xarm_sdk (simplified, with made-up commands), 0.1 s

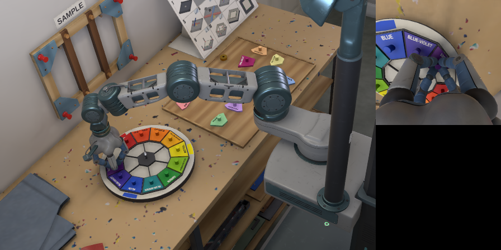R 645 339 45, 0 0 -100, 82 -58 0, 9, tips 0 -15 157, 13 0 156, 0 13 156, -14 0 156. Base. Camera -376 1017 1388, 48 -50 -72, -80 -58 -13
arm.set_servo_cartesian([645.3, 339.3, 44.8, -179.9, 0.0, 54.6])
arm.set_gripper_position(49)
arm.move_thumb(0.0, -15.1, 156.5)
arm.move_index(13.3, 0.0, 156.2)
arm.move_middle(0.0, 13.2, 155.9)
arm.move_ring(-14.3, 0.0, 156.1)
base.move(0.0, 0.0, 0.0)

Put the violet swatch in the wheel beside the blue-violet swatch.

arm.set_servo_cartesian([645.3, 339.4, 43.6, -180.1, 0.1, 54.6])
arm.set_gripper_position(0)
arm.move_thumb(0.0, -14.1, 156.5)
arm.move_index(10.4, 1.0, 155.2)
arm.move_middle(0.0, 11.2, 154.9)
arm.move_ring(-11.3, 1.0, 155.1)
base.move(0.1, 0.0, 0.0)
